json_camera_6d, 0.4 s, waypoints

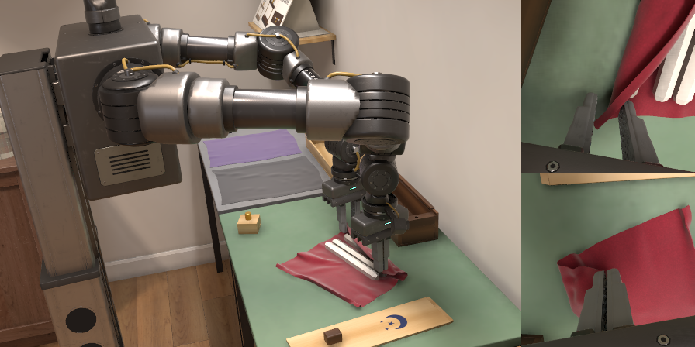R 248 187 1259, 10 91 40, -88 27 -39, 2. L 211 123 1458, 10 91 40, -90 26 -36, 24. Base. Camera 749, -10 -91 -40
{"right": {"position": [0.248, 0.187, 1.259], "rotation": [0.467, 0.316, -0.826, -0.879, 0.269, -0.394], "gripper": 0.002}, "left": {"position": [0.211, 0.123, 1.458], "rotation": [0.433, 0.324, -0.841, -0.896, 0.257, -0.362], "gripper": 0.024}, "base": [0.000, 0.000, 0.000]}

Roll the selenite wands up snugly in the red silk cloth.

{"right": {"position": [0.248, 0.187, 1.259], "rotation": [0.467, 0.316, -0.826, -0.879, 0.270, -0.393], "gripper": 0.000}, "left": {"position": [0.212, 0.129, 1.431], "rotation": [0.279, 0.362, -0.889, -0.955, 0.200, -0.218], "gripper": 0.024}, "base": [0.000, 0.000, -0.001]}
